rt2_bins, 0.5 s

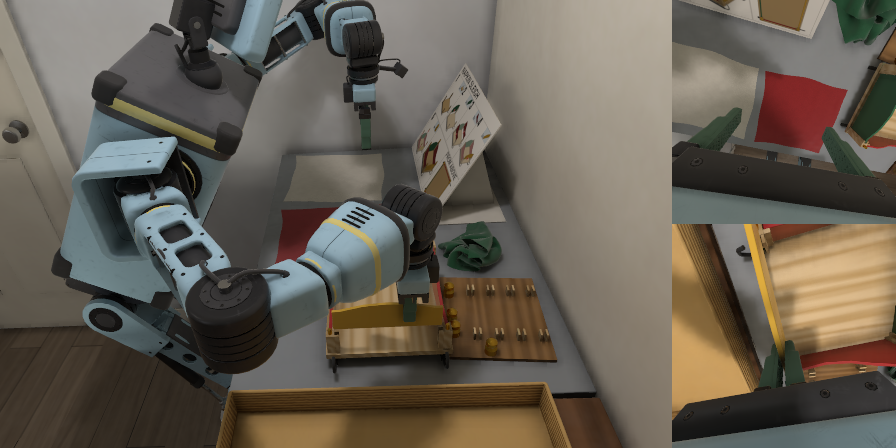R 487 -329 884, 0 0 -100, 0 100 0, 5. L 437 130 1011, -1 1 -100, -1 -100 -1, 110. Base. Camera 408 -961 1527, -4 81 -58, 100 0 -7

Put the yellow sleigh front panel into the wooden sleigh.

0 130 127 122 128 128 128 254 128 128 128 128 128 128 0 128 128 128
